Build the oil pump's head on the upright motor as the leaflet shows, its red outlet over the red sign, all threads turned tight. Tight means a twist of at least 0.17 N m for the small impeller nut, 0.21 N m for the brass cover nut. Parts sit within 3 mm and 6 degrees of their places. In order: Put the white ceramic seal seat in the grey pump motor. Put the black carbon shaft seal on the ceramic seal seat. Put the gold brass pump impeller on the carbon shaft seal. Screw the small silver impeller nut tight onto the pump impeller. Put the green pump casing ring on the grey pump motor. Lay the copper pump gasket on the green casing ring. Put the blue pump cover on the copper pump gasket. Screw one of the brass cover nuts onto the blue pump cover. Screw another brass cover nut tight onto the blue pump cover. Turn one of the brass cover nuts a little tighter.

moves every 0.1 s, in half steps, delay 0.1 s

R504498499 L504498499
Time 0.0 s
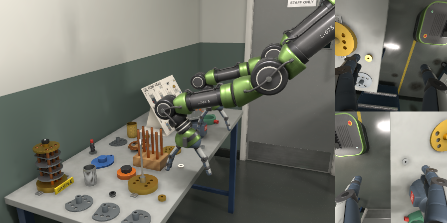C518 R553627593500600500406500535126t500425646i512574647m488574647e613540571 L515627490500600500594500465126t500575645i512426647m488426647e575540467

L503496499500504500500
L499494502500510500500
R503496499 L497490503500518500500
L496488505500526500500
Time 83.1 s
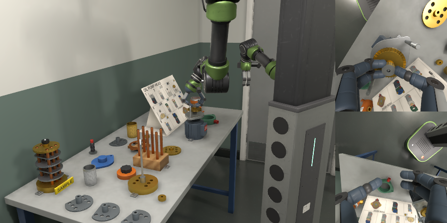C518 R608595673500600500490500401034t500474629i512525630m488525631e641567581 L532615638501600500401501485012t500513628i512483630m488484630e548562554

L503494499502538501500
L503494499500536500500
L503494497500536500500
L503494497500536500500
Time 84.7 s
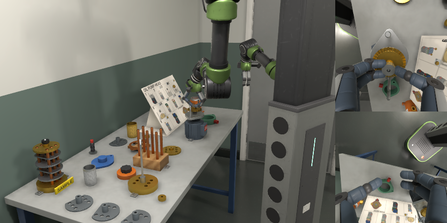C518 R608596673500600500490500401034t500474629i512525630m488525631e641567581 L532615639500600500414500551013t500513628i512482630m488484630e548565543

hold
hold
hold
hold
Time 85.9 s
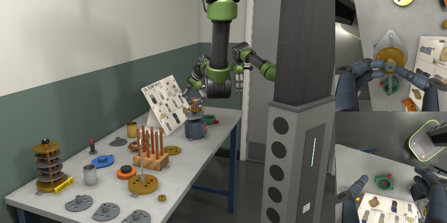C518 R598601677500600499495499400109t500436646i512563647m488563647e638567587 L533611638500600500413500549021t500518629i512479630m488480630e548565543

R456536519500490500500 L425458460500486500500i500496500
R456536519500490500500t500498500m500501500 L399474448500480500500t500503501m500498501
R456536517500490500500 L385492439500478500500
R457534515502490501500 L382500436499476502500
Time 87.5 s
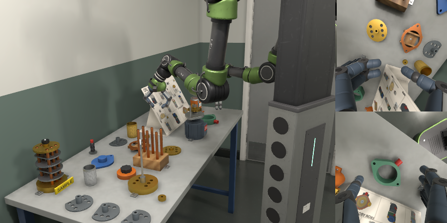C518 R567629691500600499519499402123t500429646i512570647m488570647e624564605 L485607614500600500402500520038t500528630i512473630m488473631e542567535

R463542515502492501500
R468542515502492501500
R475538511
R483532507499496502500
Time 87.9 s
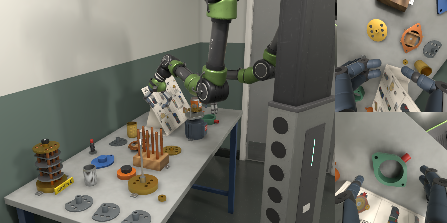C518 R561636695500600500524500403123t500429646i512570647m488570647e619562611 L485607614500600500402500520038t500528630i512473630m488473631e542567535

R491520503
hold
hold
R501498498
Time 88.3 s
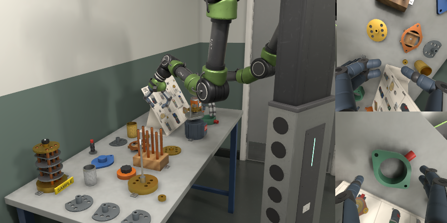C518 R559640695500600500525500403123t500429646i512570647m488570647e616560614 L485607614500600500402500520038t500528630i512473630m488473631e542567535

hold
hold
hold
L500500500
L502502501
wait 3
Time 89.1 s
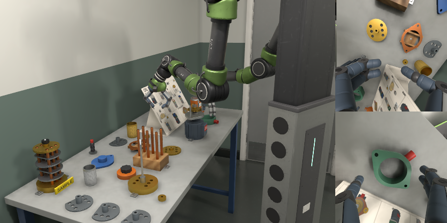C518 R559640695500600500525500403123t500429646i512570647m488570647e616560614 L485608614500600500402500520038t500528630i512473630m488473631e542567535

R499514496
R497530491
R497544491503498499500
R498548493
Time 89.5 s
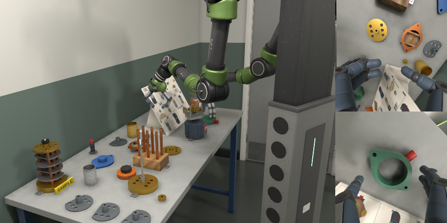C518 R559643695500600500525500403123t500429646i512570647m488570647e616560614 L486608614500600500402500520038t500528630i512473630m488473631e542567535

R499542496
R501532498
hold
R501506498
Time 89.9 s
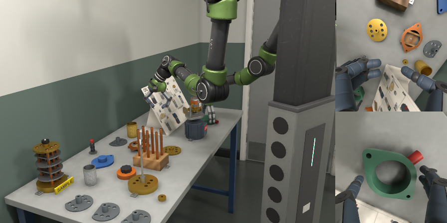C518 R558651694500600501526500403123t500429646i512570647m488570647e613559616 L485608614500600500402500520038t500528630i512473630m488473631e542567535

hold
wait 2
Rt500505500i500495500m500495500
hold
R503498499t500505500i500495500m500496500
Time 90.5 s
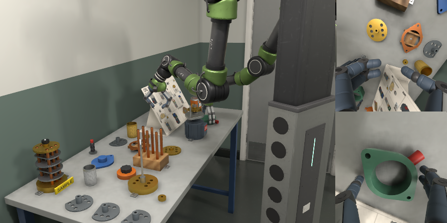C518 R558651694500600501526501403121t500430646i512568647m488568647e613558617 L486608614500600500402500520038t500528630i512473630m488473631e542567535

Rt500504500i500496500m500496500
Rt500505500i500496500m500496500
Rt500504500i500496500m500496500
Rt500504500i500496500m500496500
Rt500504500i500496500m500496500
Rt500504500i500496500m500496500
Rt500499500i500495500m500496500
Rt500507501i500495501m500495501
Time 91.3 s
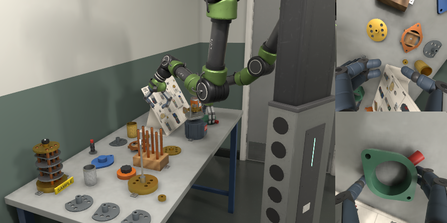C518 R558651694500600501526500403100t500440646i512557647m488558647e613558617 L485608614500600500402500520038t500528630i512473630m488473631e542567535

Rt500524500i500483501m500483501
Rt500540497i500471500m500471500
Rt500543495i500468499m500468499
R501494496t500543494i500465498m500465498
R501484496t500542494
R500470494
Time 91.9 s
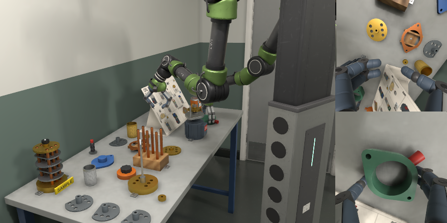C518 R558651694500600500526500403096t500444645i512557647m488557647e613558617 L485608614500600500402500520038t500528630i512473630m488473631e542567535

R499450491500502500500 L501498496
R497426484
R501406473500504500500
R500380462501504503500
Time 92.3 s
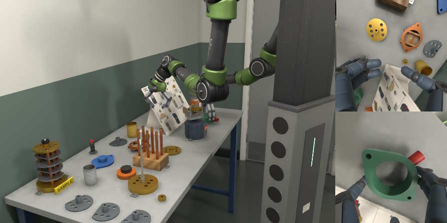C518 R558645693501600500525500403095t500444645i512557647m488557647e616560613 L485608614500600500402500520038t500528630i512473630m488473631e542567535

R499368453502506501500
R497364444500506500500
R497368440498506499500
R495370437498506499500
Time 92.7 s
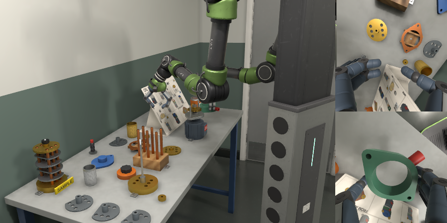C518 R558625685500600501522501402095t500444645i512557647m488557647e621564604 L486608614500600500402500520038t500528630i512473630m488473631e542567535

R493372437500506500500
R488382429500502500500
R476392420500496500500
R461414407498488499500
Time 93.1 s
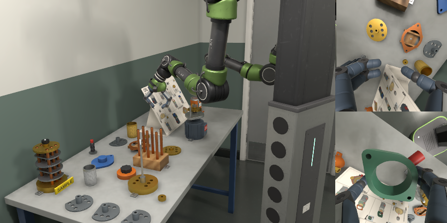C518 R557604674500600501519501402095t500444645i512557647m488557647e624565599 L485608614500600500402500520038t500528630i512473630m488473631e542567535

R445442400498480499500
R432472393498474499500
R426494393500470500500
R426506400500470500500
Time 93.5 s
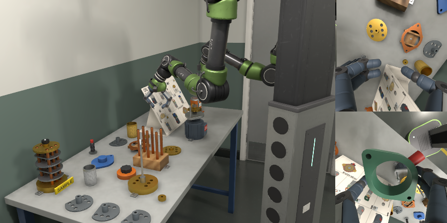C518 R548594658500600500529500404095t500444645i512557647m488557647e623565596 L485608614500600500402500520038t500528630i512473630m488473631e542567535

R435512411499470502500
R447512430499476502500
R462508450499482502500
R476502469
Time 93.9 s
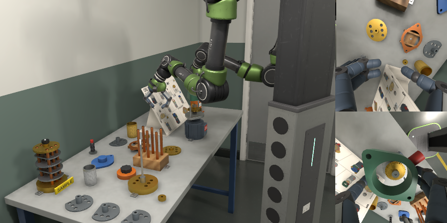C518 R536597642501600501545501411095t500444645i512557647m488557647e621565593 L485608614500600500402500520038t500528630i512473630m488473631e542567535

R489496484498494499500
R498494493
hold
R503492497499500502500
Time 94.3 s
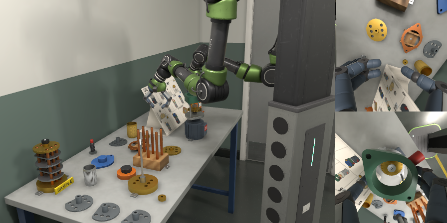C518 R533599638501600500550500413095t500444645i512557647m488557647e620565593 L485608614500600500402500520038t500528630i512473630m488473631e542567535

hold
R503490499
R504498501
R504512501
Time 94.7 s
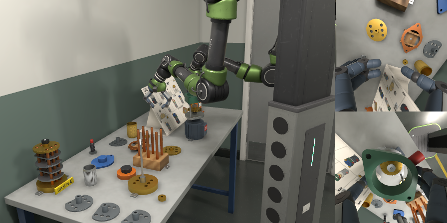C518 R533599638500600500550500413095t500444645i512557647m488557647e620565593 L485608614500600500402500520038t500528630i512473630m488473631e542567535

R506528502
R504538501
R504544499
R503546499
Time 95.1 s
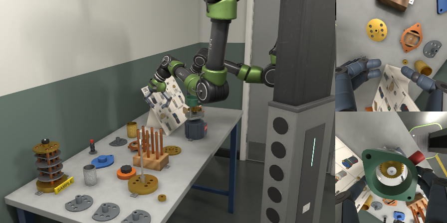C518 R533604638500600500550500413095t500444645i512557647m488557647e621566592 L485608614500600500402500520038t500528630i512473630m488473631e542567535

R503548497
R503548499
R503542499
R503530499
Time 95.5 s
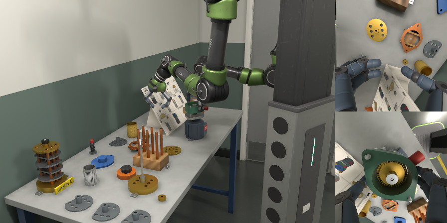C518 R533614638500600500550500413095t500444645i512557647m488557647e623566592 L485608614500600500402500520038t500528630i512473630m488473631e542567535

R503516499
hold
hold
hold
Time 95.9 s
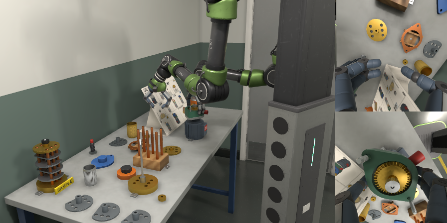C518 R533618638500600500550500413096t500444645i512557647m488557647e623566592 L485608614500600500402500520038t500528630i512473630m488473631e542567535

hold
R503504499t500522500i500482501m500482501 L491496497t500508504i500492505m500492504
R503502497t500499500i500499500m500499500 L481494494500502500500t500516515i500483516m500484516
R503500499t500498500i500501500m500501500 L473502491500504500500t500521515i500477515m500478515
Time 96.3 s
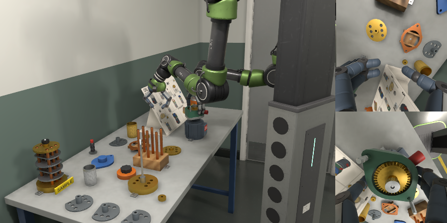C518 R533618638500600500550500413096t500444645i512557647m488558647e623566592 L484607614500600500402500520046t500532632i512469634m488469634e542567535

R503494499t500498500i500502500m500503500 L470514490502504501500t500526510i500479509m500479509
R503482499t500498500i500504500m500504500 L468524489502506501500t500522503i500477502m500476502
R503466499t500492500i500508500m500508500 L468526489500506500500t500517500
R505444497t500490500i500509500m500507500 L470528488500508500500i500489500m500489500
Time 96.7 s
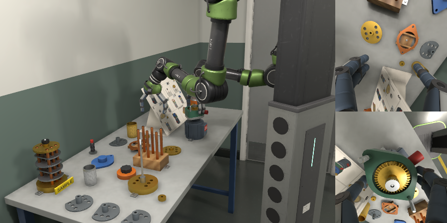C518 R533617638500600500550500413104t500440645i512561647m488562647e623566592 L479610612500600500403500523105t500561646i512440647m488440647e541567535

R512428496500502500500i500505500 L472528491499508502500
R538422494m500501500 L472530491501508503500t500502500
R568428493500504500500 L472530491502506501500
R598448490500506500500 L472530489500506500500
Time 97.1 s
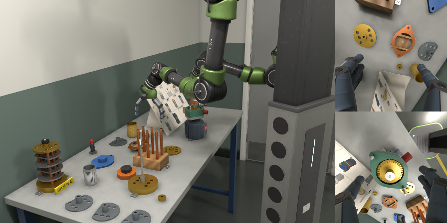C518 R537605638500600500549500413120t500431645i512568647m488568646e624566591 L473616611500600500404500528118t500568645i512433646m488433647e540566535

R615470489500508500500 L473530491500508500500
R624492488500508500500 L473532491499508502500
R624504488500506500500 L475532492501508503500
R620512487501506498500 L475534492502508501500
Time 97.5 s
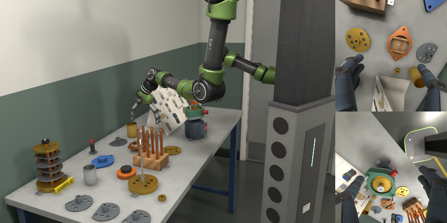C518 R557600636499600500545501411120t500431645i512568647m488568646e638568586 L468622609500600500405500532119t500568645i512433646m488433647e538566536

R616518488501506498500 L476534490500508500500
R602522490501506498500 L476536490500508500500
R585526490 L477536492500508500500
R559528494500502500500 L479536493502506501500
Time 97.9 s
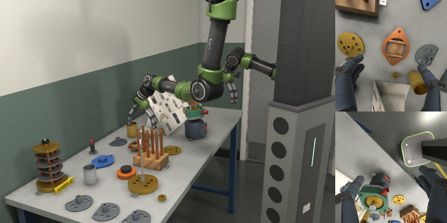C518 R576603634499600500542501409120t500431645i512568647m488568646e655566576 L464628608500600500407500537119t500568645i512433646m488433647e537566536

R535526495500502500500 L481538494500506500500
R518518497 L485540495499506502500
L487540496499506502500
L491538495
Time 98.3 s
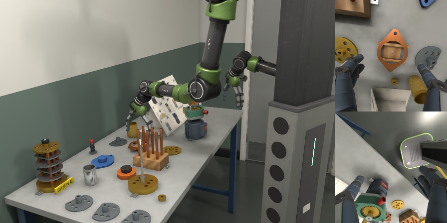C518 R582607634499600500541500409120t500431645i512568647m488568646e662564571 L460635607500600500409500541119t500568645i512433646m488433647e535565538

L495534496502504501500
L499522497
hold
hold
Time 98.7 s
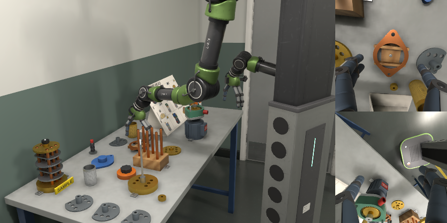C518 R582607634500600500541500409120t500431645i512568647m488568646e662564571 L459641607500600500410500543119t500568645i512433646m488433647e533565538

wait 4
R502498501
hold
hold
hold
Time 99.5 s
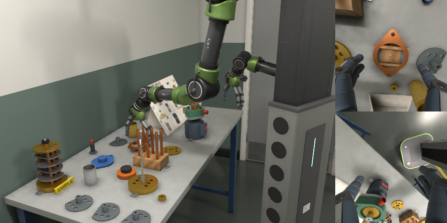C518 R582607634500600500541500409120t500431645i512568647m488568646e662564571 L459641607500600501410500543119t500568645i512433646m488433647e533565538

R501500498 L501514498
L501530498498502499500
L501544498
L501548498
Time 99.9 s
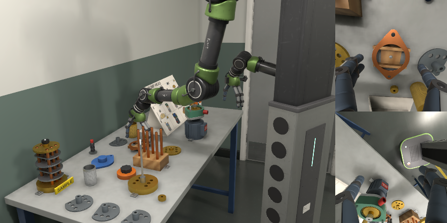C518 R582607634500600500541500409120t500431645i512568647m488568646e662564571 L459644607500600500410500543119t500568645i512433646m488433647e533565539

L501542498
L501532498
L501518498
hold
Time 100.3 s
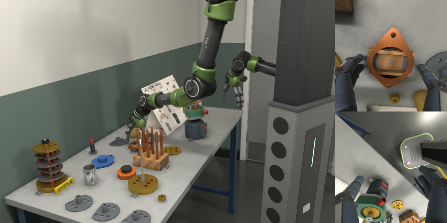C518 R582607634500600500541500409120t500431645i512568647m488568646e662564571 L459652607500600500410500543119t500568645i512433646m488433647e531564541

hold
hold
Lt500491500i500509500m500508500
Lt500497501i500502501m500501501
Lt500494501i500504501m500504501
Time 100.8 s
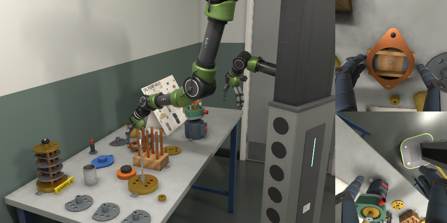C518 R582607634500600500541500409120t500431645i512568647m488568646e662564571 L459652607500600500410500543110t500564646i512437647m488437647e530564542

Lt500496500i500504500m500504500
Lt500497499i500503499m500509499
Lt500497499i500503499m500502499
Lt500497500i500504500
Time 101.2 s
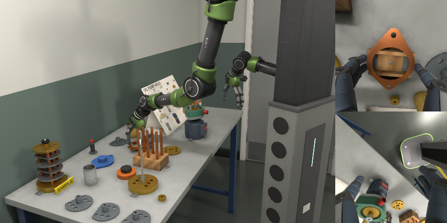C518 R582607634500600500541500409120t500431645i512568647m488568646e662564571 L459652607500600500410500543102t500560646i512440647m488442647e530564542

Li500502501m500501501
Lt500493501i500505501m500506501
Lt500489501i500509501m500510501
L503494499t500489501
L503486499t500488501i500510501m500510501
L509474499500498500500
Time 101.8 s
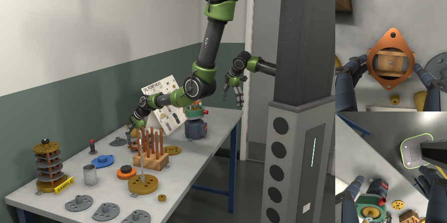C518 R582607634500600500541500409120t500431645i512568647m488568646e662564571 L459652607500600500410500543098t500557646i512442647m488443647e530564541

L517462499
L534448499500496500500
L551430498500494500500
L568416497500490500500
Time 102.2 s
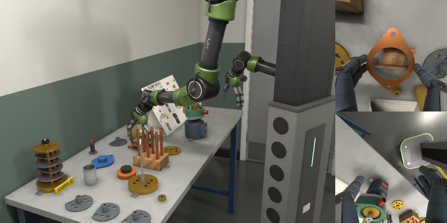C518 R582607634500600500541500409120t500431645i512568647m488568646e662564571 L462645607500600500409500542098t500557646i512442647m488443647e534565539

L583408498500488500500
L591406498500488500500
L597406500500488500500
L601410502500488500500
